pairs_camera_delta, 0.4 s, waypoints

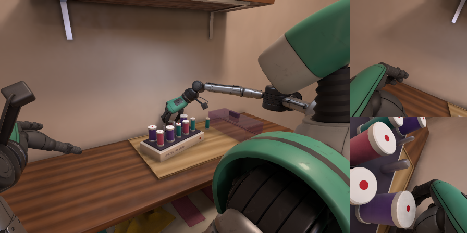R -18 23 1023, -23 68 69, -88 17 -45, 36, tips 15 21 125, 24 72 126, 7 72 126, -10 40 66, -22 39 60. L -253 48 427, 26 16 95, 88 36 -30, 96, tips 15 12 123, 21 -106 124, 4 -106 125, -13 -107 122, -28 -104 102. Base. Camera 452, -1 -94 -35

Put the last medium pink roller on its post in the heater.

R: position x=+0 y=+6 z=+2 grip=+1 thumb thumb_x=+0 thumb_y=-1 thumb_z=+0 index index_x=+0 index_y=+0 index_z=+0 middle middle_x=+0 middle_y=+0 middle_z=+0 ring ring_x=+0 ring_y=+0 ring_z=+0 little little_x=+0 little_y=+0 little_z=+0 | L: position x=+0 y=+0 z=+0 | base forward=+0 left=+0 turn_left=+0.0
